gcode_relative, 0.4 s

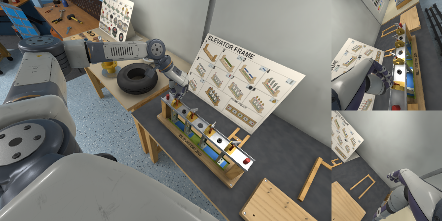R 392 -469 557, 0 0 -100, 100 0 0, 96, tips 15 -12 123, 21 106 124, 4 106 125, -13 107 122, -28 104 102. L 523 251 227, 2 -1 -100, -29 96 -2, 0, tips 20 -40 124, 24 -57 127, 5 -47 122, -10 -43 56, -22 -42 51. Base. Camera 113 42 701, 51 34 -79, 56 -83 0

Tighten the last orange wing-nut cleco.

T2 G91 G1 X-1.5 Y-0.5 Z0.0 A0.0 B0.5 C5.0 S0.0
T2 M100 (thumb) 2.7 2.9 4.0
T2 M100 (index) 0.9 -2.2 1.4
T2 M100 (middle) 0.1 -1.5 1.2
